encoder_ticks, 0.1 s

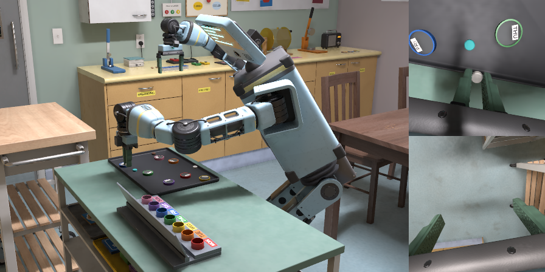R joints 156 49 -97 82 -70 111 -95, 524 -343 334, 1 0 -100, 76 65 1, 110. L joints 107 28 -69 72 73 -99 74, 629 208 54, 1 0 -100, -56 83 0, 17. Torso joints 336. Base. Camera 223 1935 702, 6 -95 -29, -100 -6 0
3823,2607,948,2983,1252,3315,973,110,3269,2366,1267,2869,2873,921,2893,17,336,0,0,2048

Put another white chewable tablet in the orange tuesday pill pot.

3822,2607,948,2984,1252,3314,973,110,3269,2451,1282,2955,2902,895,2859,13,336,0,0,2048
